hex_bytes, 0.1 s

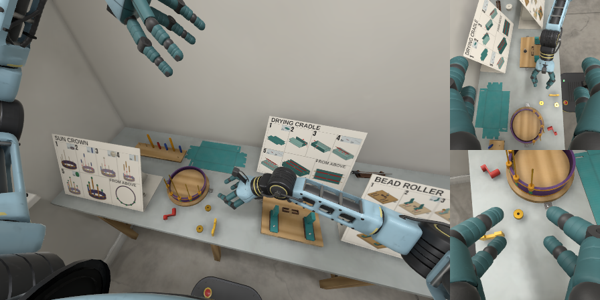R 9 539 290, -65 71 27, 38 0 92, 43, tips 19 -29 131, 19 30 131, -19 29 131, -19 -30 131. L -76 88 346, 73 68 -7, -19 11 -98, 112, tips 19 66 131, 19 -66 131, -19 -66 131, -19 66 131. Base. Camera 732, 0 74 68, 100 0 0

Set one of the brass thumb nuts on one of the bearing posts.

7ED8067EB80280D8029EC80080080080080080080080080080080080082080081C8017F88020008008008008008008008008008008008008008008937FF
